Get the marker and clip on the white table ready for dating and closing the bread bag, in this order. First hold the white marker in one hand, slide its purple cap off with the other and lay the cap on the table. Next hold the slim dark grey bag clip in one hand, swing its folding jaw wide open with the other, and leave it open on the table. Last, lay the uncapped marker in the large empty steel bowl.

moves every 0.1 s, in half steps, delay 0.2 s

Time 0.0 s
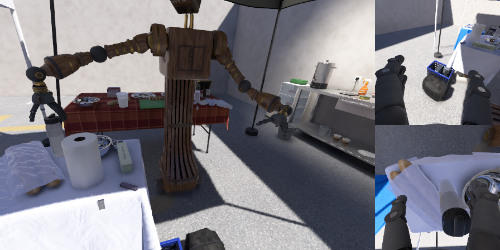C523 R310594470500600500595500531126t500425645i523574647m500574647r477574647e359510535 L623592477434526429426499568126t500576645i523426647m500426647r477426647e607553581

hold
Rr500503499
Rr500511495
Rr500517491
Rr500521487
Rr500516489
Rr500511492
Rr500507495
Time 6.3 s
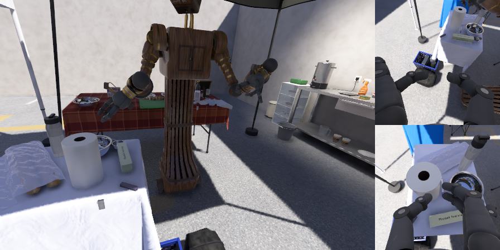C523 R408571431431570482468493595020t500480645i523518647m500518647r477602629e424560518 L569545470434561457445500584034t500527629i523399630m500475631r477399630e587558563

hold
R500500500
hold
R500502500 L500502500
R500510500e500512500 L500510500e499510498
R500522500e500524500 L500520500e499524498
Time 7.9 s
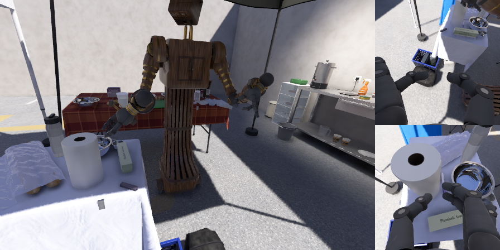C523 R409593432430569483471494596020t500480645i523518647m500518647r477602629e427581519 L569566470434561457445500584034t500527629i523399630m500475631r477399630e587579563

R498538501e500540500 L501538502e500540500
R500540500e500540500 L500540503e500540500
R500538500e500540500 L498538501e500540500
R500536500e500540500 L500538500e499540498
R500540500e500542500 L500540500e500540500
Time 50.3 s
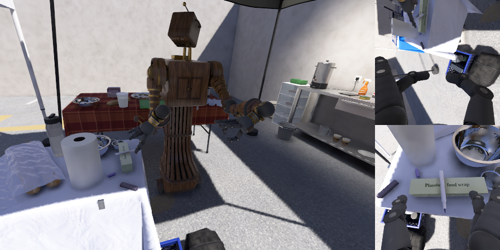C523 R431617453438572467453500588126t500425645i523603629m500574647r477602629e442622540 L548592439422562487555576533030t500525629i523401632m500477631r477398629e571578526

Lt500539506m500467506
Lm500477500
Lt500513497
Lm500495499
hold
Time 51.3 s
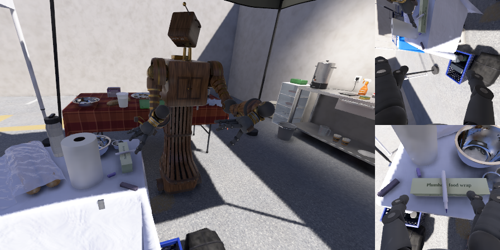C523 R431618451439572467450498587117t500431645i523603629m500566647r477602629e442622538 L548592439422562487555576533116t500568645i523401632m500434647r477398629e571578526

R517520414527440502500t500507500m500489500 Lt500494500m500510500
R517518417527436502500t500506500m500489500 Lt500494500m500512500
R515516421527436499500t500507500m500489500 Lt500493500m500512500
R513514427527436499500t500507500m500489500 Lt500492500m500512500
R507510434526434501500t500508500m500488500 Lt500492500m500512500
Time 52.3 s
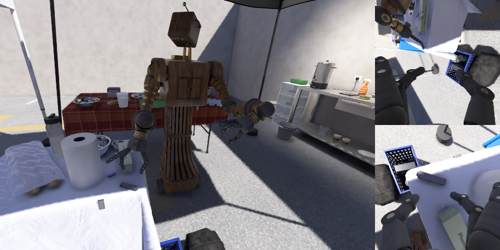C523 R439626412481590461404475488062t500453646i523603629m500532647r477602629e429607511 L548592439422562487555576533061t500547645i523401633m500468647r477398629e571578526

R500504470516434488500t500511500m500498500 Lt500489500
R499502476512434483500t500512500 Lm500501500
R498504481508434481500t500503499i500499501m500495499 Lt500494499i500497497m500511497r500501501
R499506486505438476500t500510498i500495504m500482495r500496503 Lt500497500i500496496m500501500r500500499
R503510490499444473500t500502500i500499500m500498500r500501500 Lt500494499i500496497m500508498r500501500
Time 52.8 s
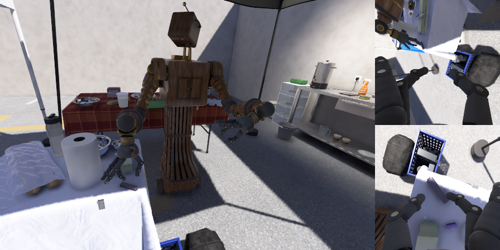C523 R440628403511596474429490430042t500467645i523603629m500526647r477602629e423595500 L548592439422562487555576533042t500533645i523401633m500473647r477398629e571578526

R507516492495454474500t500512498i500497502m500489497r500497502 Lt500497500i500498498m500495501r500499499
R514526495493466478500t500501501i500503498m500510503r500502499 Li500496496m500496501r500498498
R515532496493480485500i500502499 Lr500497498
R515532496i500502499m500510502 Lr500496496
R512526496 Li500499499r500497497
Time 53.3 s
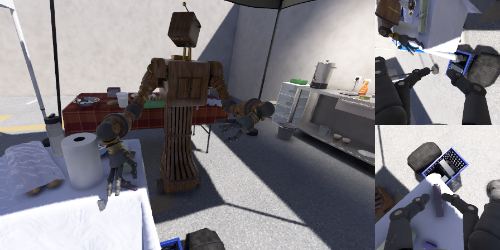C523 R442632400542590487469500405022t500476644i523601630m500516644r477601631e420585494 L548592439422562487555576533034t500528645i523400631m500476646r477400632e571578526

R509520498
R507512500
R503506500
hold
hold
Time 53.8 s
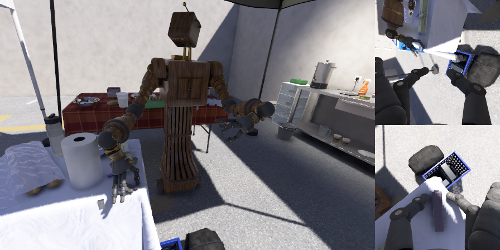C523 R445639399545588487472500404035t500473645i523602630m500525647r477602630e422585493 L548592439422562487555576533036t500528645i523398629m500474647r477397629e571578526

R502498499
R503498498t500505500m500496500
Rm500495500
Rt500505500m500495500
Rt500505500m500495500
Rt500505500m500495500
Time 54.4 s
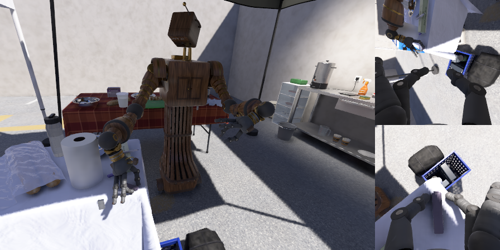C523 R446639399545588486472500404028t500477645i523602630m500522647r477602630e423585493 L548592438422562487555576533036t500528645i523398629m500474647r477397629e571578526

R501500502t500505500m500495500
Rt500505500m500495500
Rt500505500m500499500
Rt500509497i500499500m500486495r500499500
Rt500518492i500497503m500472486r500497503
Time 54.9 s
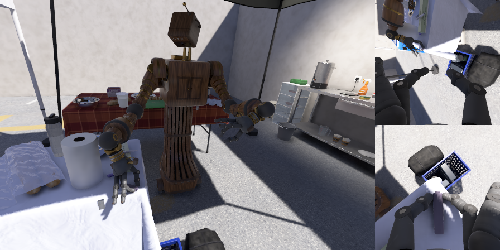C523 R446639399545588486472500404017t500482645i523602630m500517647r477602630e423585493 L548592439422562487555576533036t500528645i523398629m500474647r477397629e571578526

Rt500524487i500494505m500462477r500494505
Rt500524487i500494505r500493505
Rt500525487i500493505m500462478r500493505
Rt500524488i500494504r500493505
Ri500496503r500493504
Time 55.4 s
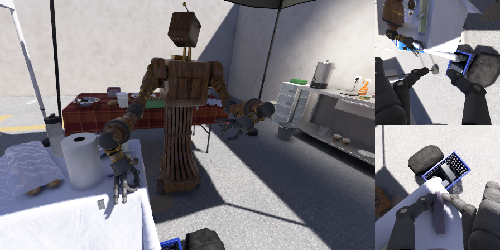C523 R446639399545588486472500404013t500485644i523595636m500516646r477594636e423585493 L548592439422562487555576533036t500528645i523398629m500474647r477397629e571578526

R500496500i500495503r500493504
R497486500
R495472504502500499500i500497502r500494503
R494448509505506494500i500497502
R501428517512512489500r500495502
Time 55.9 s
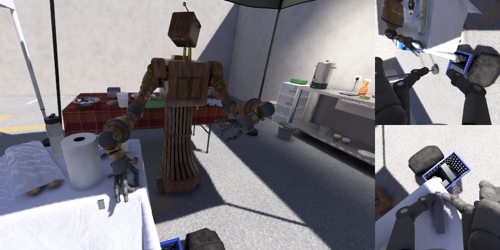C523 R446637399545588487472500404013t500485644i523587641m500516646r477585642e423585493 L548592438422562487555576533036t500528645i523398629m500474647r477397629e571578526

R526418528523524477500i500499500r500496502
R555416536534534469500 L501498502
R578422539543536467500i500499500m500462477
R590430539546534468500i500497502
R599440538548530471500i500496502
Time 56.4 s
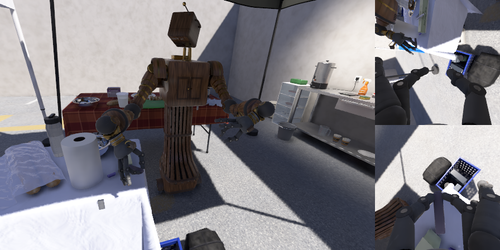C523 R456615407561579495453531417013t500485644i523585642m500516646r477578645e419586494 L548592439422562487555576533036t500528645i523398629m500474647r477397629e571578526

R602448538549528472500
R606454537552524476500
R608458536554522479500i500498500 L498498501
R611458533554520482500 L496490505498496507500
R610462532556516485500i500498501 L493480510497490515500
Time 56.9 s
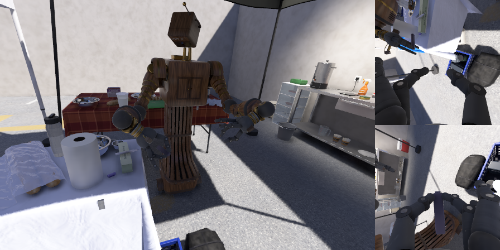C523 R482602417577563509448570451013t500485644i523580644m500516646r477578645e427588494 L548592439422562487555576533036t500528645i523398629m500474647r477397629e571578526

R611462531559512488500 L488468517495482526500
R612462528560512489500 L480460520493476540500
R603464527557510492500 L473468518495472549500
R591466521552506496500 L471478512497470555500
R574472514545502496500 L471490505499472561500
